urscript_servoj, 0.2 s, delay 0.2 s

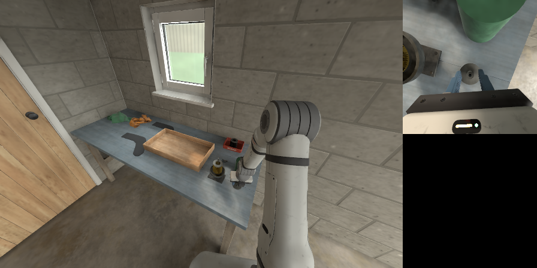R joints -2 31 129 2 3 -1, 523 14 22, 28 1 -96, 3 -100 0, 40. Torso joints 459. Base. Camera 11 162 727, 81 11 -58, 14 -99 0
servoj([-0.0304, 0.5435, 2.2538, 0.0299, 0.0554, -0.0244])
rq_move(162)
set_torso([0.459])
set_base([0.000, 0.000, 0.0000])

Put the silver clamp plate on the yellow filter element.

servoj([-0.0305, 0.5465, 2.2530, 0.0328, 0.0524, -0.0274])
rq_move(255)
set_base([0.000, 0.000, -0.0001])
